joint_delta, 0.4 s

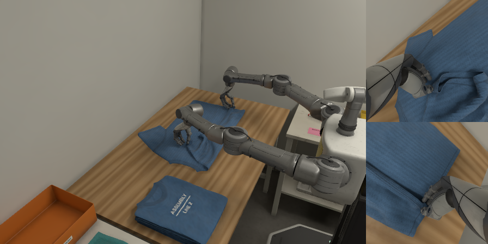R joints 76 61 -75 48 96 -82 3, 699 -555 37, -55 1 -84, 84 -1 -55, 14, tips 16 36 134, 25 66 135, 7 66 135, -11 67 131. L joints 92 10 -74 21 -101 68 -150, 808 -54 36, -22 1 -98, -98 2 22, 14, tips 16 -35 134, 24 -65 135, 6 -66 135, -11 -66 131. Torso joints 553. Base. Camera 205 1239 1073, 36 -76 -54, -90 -43 -1

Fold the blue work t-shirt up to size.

R503492502485495505494511t499495500i500505500m500505500r500505500 L502502495506493486508512t499506500i500494500m500494500r500494500 B500500500
